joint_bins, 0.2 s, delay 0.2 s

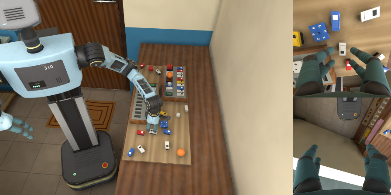R joints 127 44 -101 115 -60 92 159, 380 -130 427, 0 0 -100, 0 100 0, 112, tips 19 -66 131, 19 66 131, -19 66 131, -19 -66 131. L joints -29 36 28 112 -137 95 -40, 289 470 83, 0 0 -100, 84 -54 0, 36, tips 18 27 131, 19 -26 131, -19 -27 131, -19 26 131. Torso joints 806. Base. Camera 926 226 1132, -62 20 -76, 30 95 0

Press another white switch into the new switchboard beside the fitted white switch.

128 128 128 128 128 128 128 255 128 128 128 128 128 128 128 128 128 128 128 128 130 127 121 119 124 119 126 84 128 128 128 128 128 128 128 128 128 128 128 128 128 128 128 128
